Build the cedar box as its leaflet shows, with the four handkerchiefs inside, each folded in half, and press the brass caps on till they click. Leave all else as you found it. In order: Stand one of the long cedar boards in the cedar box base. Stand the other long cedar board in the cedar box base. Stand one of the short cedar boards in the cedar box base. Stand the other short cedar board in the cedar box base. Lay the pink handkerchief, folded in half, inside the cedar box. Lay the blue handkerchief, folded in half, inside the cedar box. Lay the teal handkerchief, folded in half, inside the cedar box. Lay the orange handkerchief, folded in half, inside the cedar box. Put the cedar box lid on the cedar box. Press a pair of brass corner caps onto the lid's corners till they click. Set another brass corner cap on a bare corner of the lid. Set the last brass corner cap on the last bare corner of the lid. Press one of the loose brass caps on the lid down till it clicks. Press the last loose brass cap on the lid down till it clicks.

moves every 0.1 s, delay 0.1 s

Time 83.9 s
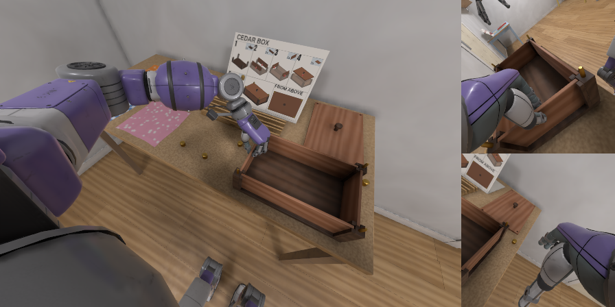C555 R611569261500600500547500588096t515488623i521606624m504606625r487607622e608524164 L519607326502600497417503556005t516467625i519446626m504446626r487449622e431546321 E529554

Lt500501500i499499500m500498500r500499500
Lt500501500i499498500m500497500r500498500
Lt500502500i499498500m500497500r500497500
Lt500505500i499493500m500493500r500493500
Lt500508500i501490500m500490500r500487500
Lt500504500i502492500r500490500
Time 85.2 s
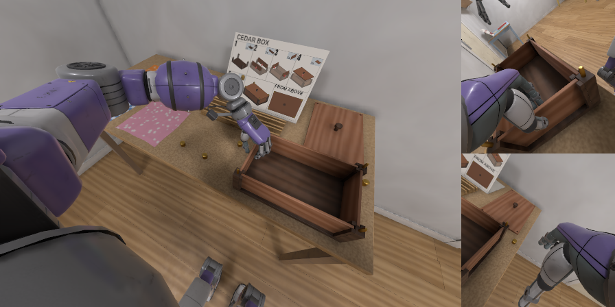C555 R611569261500600500547500588096t515488623i521606624m504606625r487607622e608524164 L519607326502600497417503556023t515472625i521435626m504434626r487433622e431546321 E529554

R497501506 L500486500
R495502509 L501478500501501500500
R493503512 L501471501502501501500
R492503516 L503464505
R491503518 L506463507501499502500e506482505
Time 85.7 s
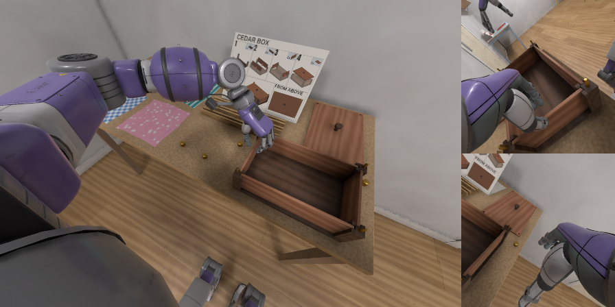C555 R608570266500600500547500588096t515488623i521606624m504606625r487607622e612527170 L519594327501600499418501557023t515472625i521435626m504434626r487433622e431541322 E529554

R490504519 L506474507501493501500e502486503
R490504519 L505487506500486501500e495491500
R490504519 L503494505500483500500e492494498
R490503519 L503495505500482500500
R490504519 L503497505500482500500
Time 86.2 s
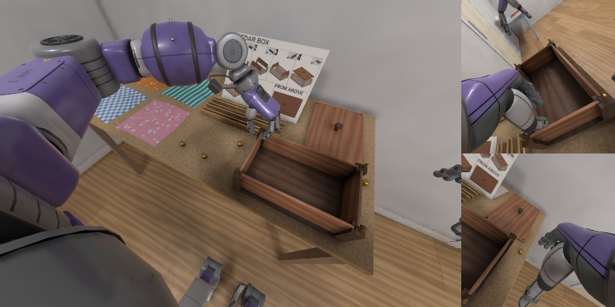C555 R603572276500600500547500588096t515488623i521606624m504606625r487607622e616531183 L522586331500600500407500536023t515472625i521435626m504434626r487433622e430536322 E529554

R490505519 L504498504500482500500
R490504520 L504497505500483499500
R490504519 L504496506500483499500
R490504519 L504497506500483500500
R490504519 L505497506500482500500
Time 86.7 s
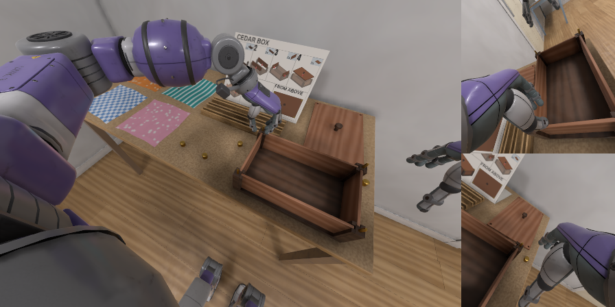C555 R597574287500600500547500588096t515488623i521606624m504606625r487607622e618536197 L524585334500600500400500505023t515472625i521435626m504434626r487433622e427534322 E529554

R490503519 L505498506500483500500
R491503519 L505498506500483500500e501495501
R490504519 L505498506500482500500e503494502
R490504519e499502523 L506498507500482500500
R490504519 L506498507500483500500
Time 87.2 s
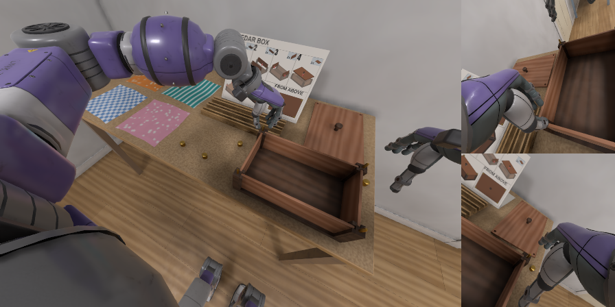C555 R592576297500600500547500588096t515488623i521606624m504606625r487607622e618539210 L526583337500600500404500472023t515472625i521435626m504434626r487433622e429532322 E529554

R491503519 L505498507500483500500
R490505519 L505499507500482500500
R490504519 L505498507500482500500
R490504520 L506498507500482500500
R490504520 L506498507501483500500
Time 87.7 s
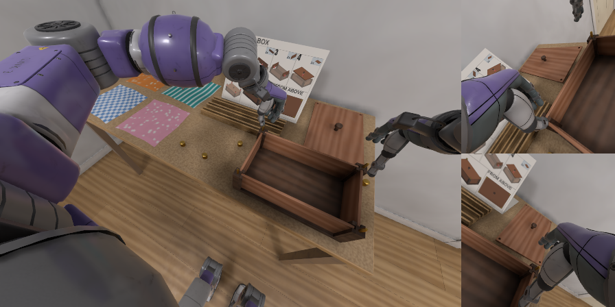C555 R587578307500600500547500588096t515488623i521606624m504606625r487607622e616541222 L529582341500600500418500443023t515472625i521435626m504434626r487433622e434532324 E529554

R490504519 L505499507501483500500
R490503518 L505498507500483500500
R491503519 L505498507500483500500
R491504519 L505498507500483500500e516497503
R491504517 L505499506500485500500e515496503
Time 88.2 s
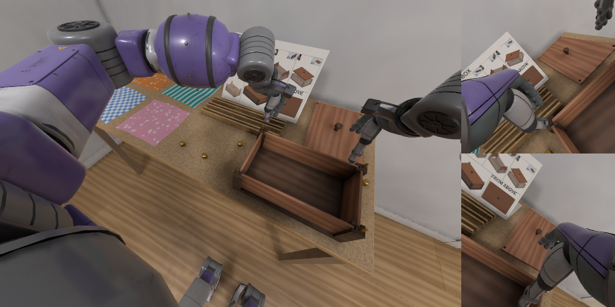C555 R581580317500600500547500588096t515488623i521606624m504606625r487607622e612544233 L532582345500600500440500420023t515472625i521435626m504434626r487433622e441532326 E529554

R493503513 L504499505500488500500
R495502510 L503500503500490500500
R496500507 L502499502500493500500
hold
hold
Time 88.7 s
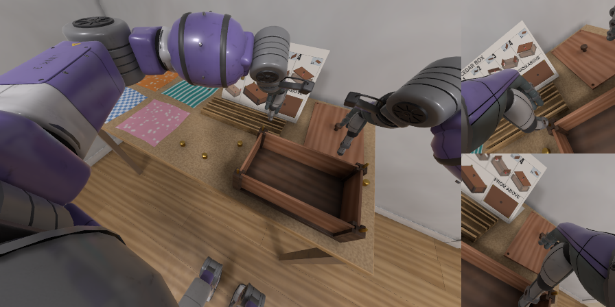C555 R579581322500600500547500588096t515488623i521606624m504606625r487607622e609544238 L533581346500600500453500412023t515472625i521435626m504434626r487433622e445531326 E529554

R500500500 L500500500
hold
Li500499500
Lt499504500i499494501m500504497r501501499
Lt499516502i498481502m500516486r501512493
Lt500529501i496472501m501523467r502523476
Lt501530499i495468497m502516457r502525457
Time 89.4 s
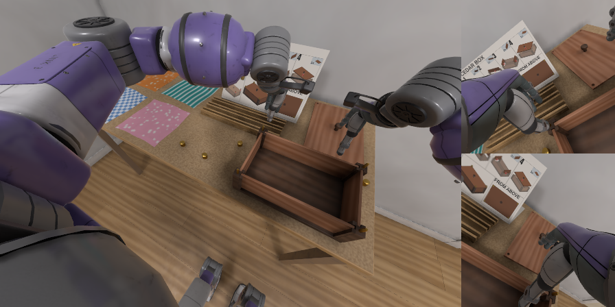C555 R579581322500600500547500588096t515488623i521606624m504606625r487607622e609544238 L533581346500600500453500412040t515488627i519415628m505451608r488447612e445531326 E529554

Lt500524496m501506470r502511458
Lt500513497m501501486r501503475
Lm500500495r500500491
Lm500499496r500500494
hold
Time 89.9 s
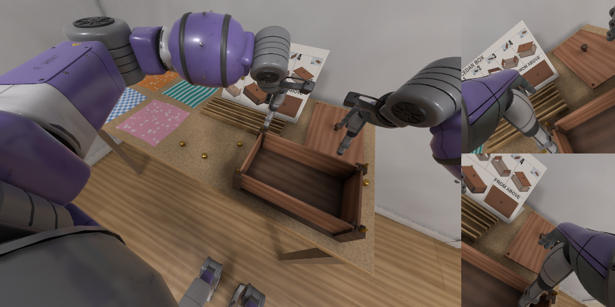C555 R579581322500600500547500588096t515488623i521606624m504606625r487607622e609544238 L533581346500600500453500412070t515512623i515397625m506457576r490460569e445531326 E529554

Ri499500500m500493500r500499500
Ri497500500m500467494r500480501
Ri495500500m501445473r501448487
Ri495500500m502450457r502438457
Rm502474461r502460447
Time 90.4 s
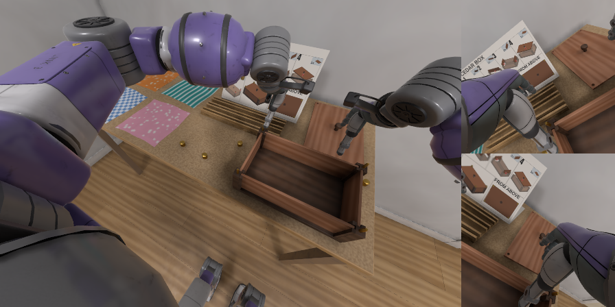C555 R579581322500600500547500588075t515488623i516605624m505551599r488553606e609544238 L533581346500600500453500412070t515512623i515397625m506456575r490460566e445531326 E529554

hold
Rm500498493r501499488
Rm500499495r500500495
Rr500500497
hold
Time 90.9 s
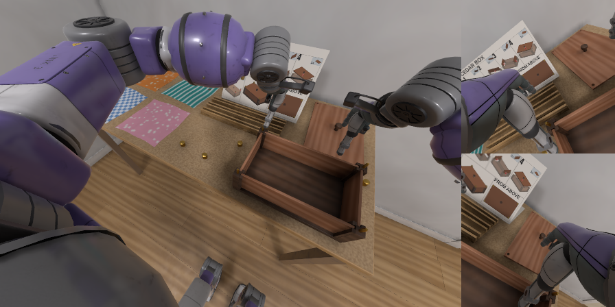C555 R579581322500600500547500588072t515488623i515605624m506543575r490540567e609544238 L533581346500600500453500412070t515512623i515397625m506456575r490460566e445531326 E529554

B500501500
B499503500
B499505500
B499508500
B499510500
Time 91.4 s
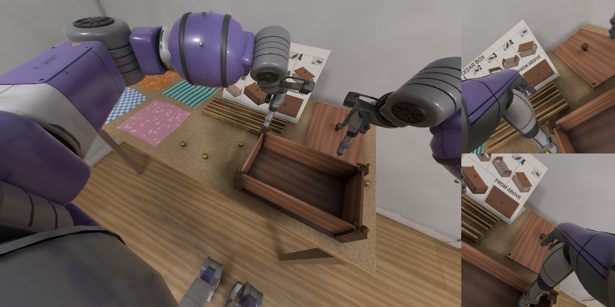C555 R579581322500600500547500588072t515488623i515605624m506543574r490540566e610544237 L533581346500600500453500412070t515512623i515397625m506456575r490460566e446531326 E529554

B499512500
B498514500
B498517499
B497519499
B497521500
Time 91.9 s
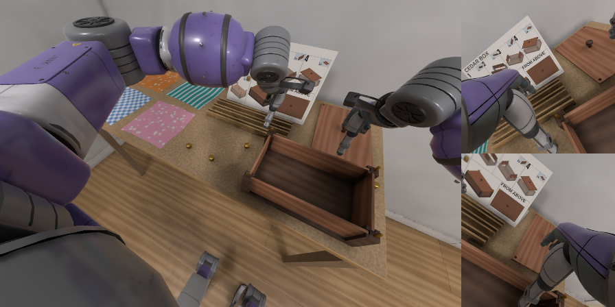C555 R579581322500600500547500588072t515488623i515605624m506543574r490540566e609544238 L533581346500600500453500412070t515512623i515397625m506456575r490460566e445531326 E529554

B497522500
B497524500
B497527500
B496529500
B496530499
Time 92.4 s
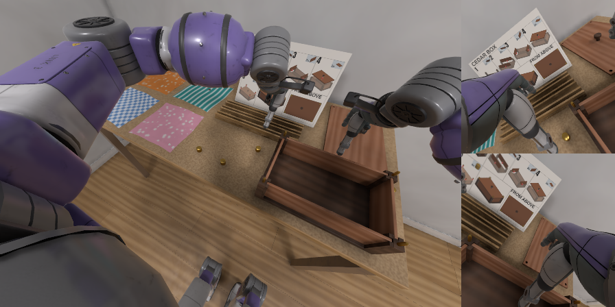C555 R579581322500600500547500588072t515488623i515605624m506543574r490540566e609544238 L533581346500600500453500412070t515512623i515397625m506456575r490460566e445531326 E529554

B496531499
B496533500
B495535500
B495536500
B495536500
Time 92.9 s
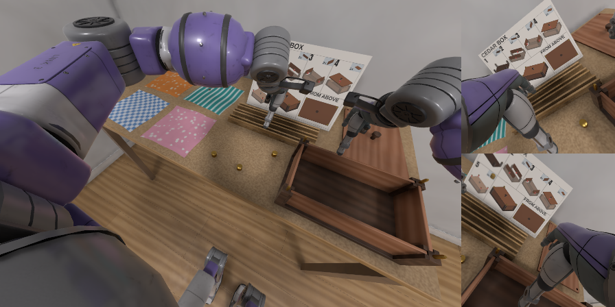C555 R579581322500600500547500588072t515488623i515605624m506543574r490540566e609544237 L533581346500600500453500412070t515512623i515397625m506456575r490460566e446531326 E529554

B495538499
B495539499
B495539500
B495540500
B495541500
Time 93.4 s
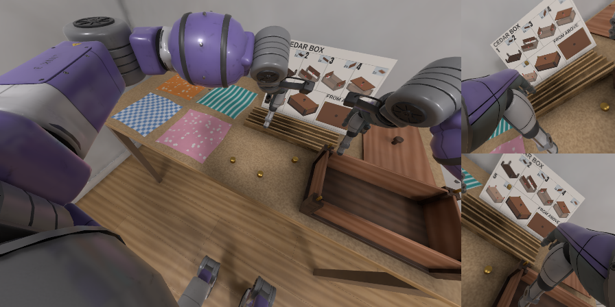C555 R579581322500600500547500588072t515488623i515605624m506543574r490540566e609544238 L533581346500600500453500412070t515512623i515397625m506456575r490460566e445531326 E529554

B495541499
B495541499
B494542499
B494542500
B495541500
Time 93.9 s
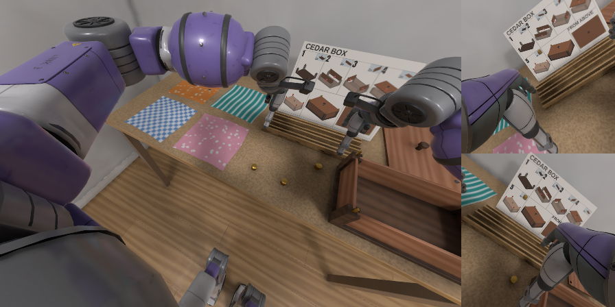C555 R579581322500600500547500588072t515488623i515605624m506543574r490540566e612544237 L533581346500600500453500412070t515512623i515397625m506456575r490460566e448531326 E529554

B495540500
B495539499
B495540499
B495540500
B495538500
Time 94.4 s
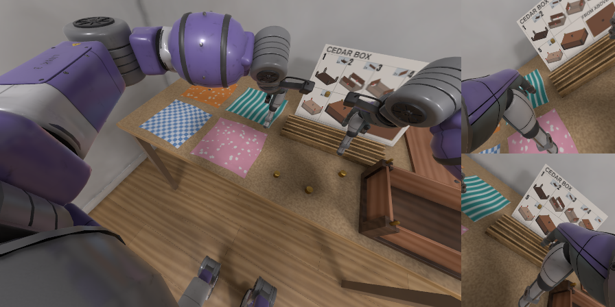C555 R579581322500600500547500588072t515488623i515605624m506543574r490540566e612544237 L533581346500600500453500412070t515512623i515397625m506456575r490460566e448531326 E529554

B495538500
B495537499
B495536500
B495534500
B496534500
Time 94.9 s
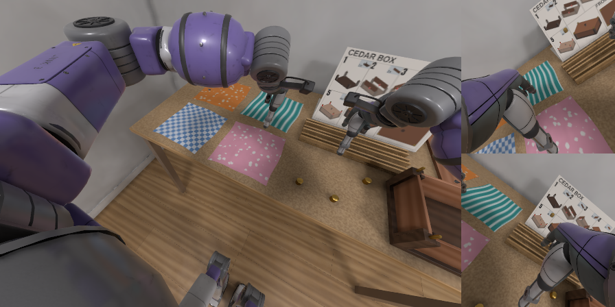C555 R579581322500600500547500588072t515488623i515605624m506543574r490540566e611544237 L533581346500600500453500412070t515512623i515397625m506456575r490460566e447531326 E529554

B496532499
B496531499
B496529500
B497527500
B497524500
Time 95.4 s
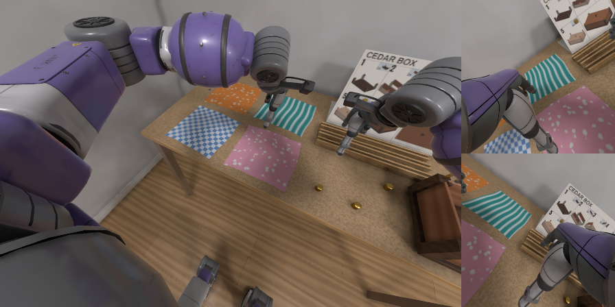C555 R579581322500600500547500588072t515488623i515605624m506543574r490540566e609544238 L533581346500600500453500412070t515512623i515397625m506456575r490460566e446531326 E529554

B497522500
B497521500
B497520499
B498517499
B498514500
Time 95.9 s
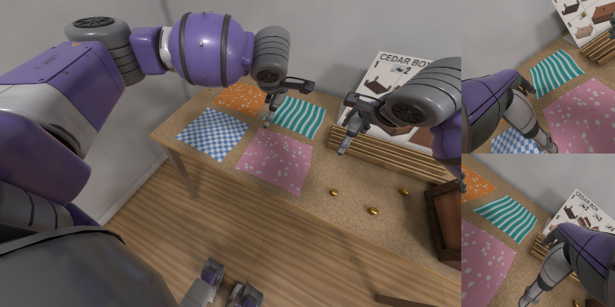C555 R579581322500600500547500588072t515488623i515605624m506543574r490540566e610544237 L533581346500600500453500412070t515512623i515397625m506456575r490460566e446531326 E529554

B498512500
B499511500
B499509500
B499506500
B500503500
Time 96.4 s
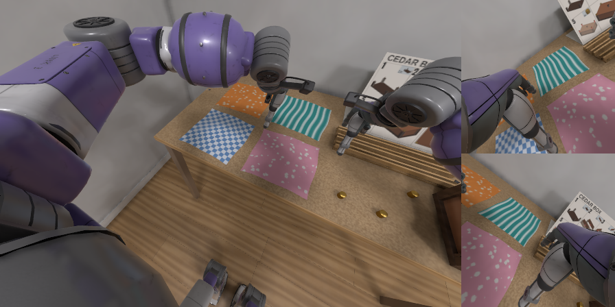C555 R579581322500600500547500588072t515488623i515605624m506543574r490540566e610544237 L533581346500600500453500412070t515512623i515397625m506456575r490460566e446531326 E529554

hold
hold
hold
hold
hold
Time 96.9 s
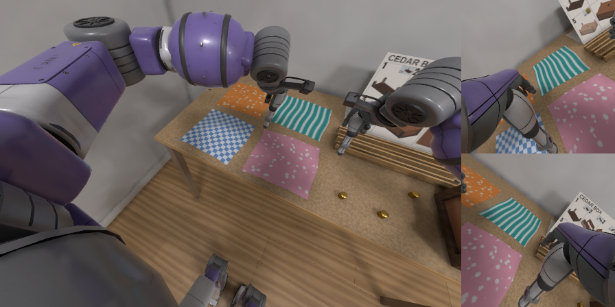C555 R579581322500600500547500588072t515488623i515605624m506543574r490540566e609544238 L533581346500600500453500412070t515512623i515397625m506456575r490460566e445531326 E529554

E498500
E481497
E452491
E421484
E404481
E407481
